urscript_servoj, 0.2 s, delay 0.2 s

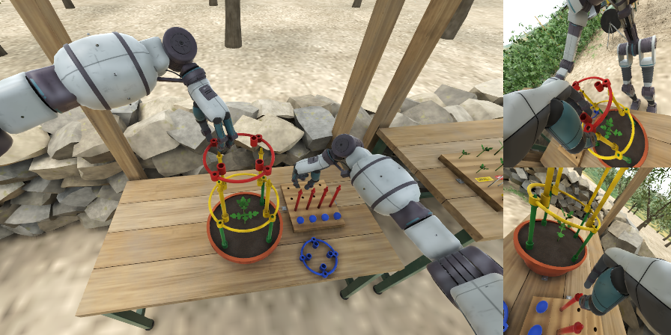R joints 48 34 -37 81 77 -75 -58, 704 -186 224, 0 0 -100, 20 98 0, 7, tips 21 38 153, 23 78 155, 8 54 93. L joints 95 45 -81 93 123 -86 -77, 620 135 521, -1 -1 -100, 58 81 -2, 37, tips 22 -28 153, 34 -86 154, 9 -86 154. Torso joints 548. Head 3 46. Camera 137 3 909, 70 4 -72, 5 -100 0
servoj([0.8374, 0.5871, -0.6395, 1.4081, 1.3376, -1.3025, -1.0048]) # right
rq_move(239) # right
set_thumb([0.021, 0.038, 0.153]) # right
set_index([0.023, 0.078, 0.155]) # right
set_middle([0.008, 0.054, 0.093]) # right
servoj([1.6667, 0.7837, -1.4156, 1.6310, 2.1435, -1.5009, -1.3478]) # left
rq_move(175) # left
set_thumb([0.022, -0.028, 0.153]) # left
set_index([0.034, -0.086, 0.154]) # left
set_middle([0.009, -0.086, 0.154]) # left
set_torso([0.548])
set_head([0.0509, 0.8005])

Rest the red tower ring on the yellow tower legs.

servoj([0.8369, 0.5872, -0.6393, 1.4073, 1.3384, -1.3025, -1.0056]) # right
set_index([0.024, 0.078, 0.154]) # right
servoj([1.6605, 0.7719, -1.4115, 1.6305, 2.1411, -1.4885, -1.3401]) # left
rq_move(207) # left
set_thumb([0.024, -0.056, 0.145]) # left
set_index([0.032, -0.072, 0.151]) # left
set_middle([0.009, -0.073, 0.149]) # left
